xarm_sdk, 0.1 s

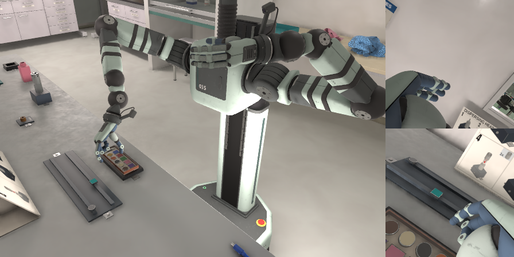R 493 -136 42, 2 38 -92, 100 -9 -1, 44, tips 13 1 102, 13 78 102, 5 37 58, -8 35 51. L 421 215 479, 37 -93 -4, -93 -37 -2, 81, tips 13 10 103, 18 -89 104, 3 -89 105, -11 -90 102. Base. Camera 926 655 670, -63 -58 -52, -68 73 0
right.set_servo_cartesian([493.1, -136.5, 42.1, -179.3, -22.3, 84.5])
right.set_gripper_position(463)
right.move_thumb(12.8, 1.0, 101.5)
right.move_index(12.7, 77.7, 101.9)
right.move_middle(5.2, 37.2, 57.7)
right.move_ring(-8.1, 35.2, 51.2)
left.set_servo_cartesian([420.8, 214.7, 478.9, -155.4, -87.6, -92.8])
left.set_gripper_position(850)
left.move_thumb(12.6, 10.3, 103.3)
left.move_index(17.7, -89.0, 104.3)
left.move_middle(3.4, -89.5, 105.3)
left.move_ring(-10.6, -90.1, 102.1)
base.move(0.0, 0.0, 0.0)

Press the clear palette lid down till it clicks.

right.set_servo_cartesian([505.4, -134.1, 37.9, -179.4, -22.4, 84.6])
right.set_gripper_position(474)
right.move_thumb(12.7, 0.5, 101.4)
right.move_index(12.6, 77.9, 101.9)
right.move_middle(5.2, 37.1, 61.8)
right.move_ring(-8.1, 34.5, 54.1)
left.set_servo_cartesian([420.8, 214.4, 478.9, -154.3, -87.5, -94.0])
base.move(0.0, 0.1, 0.0)
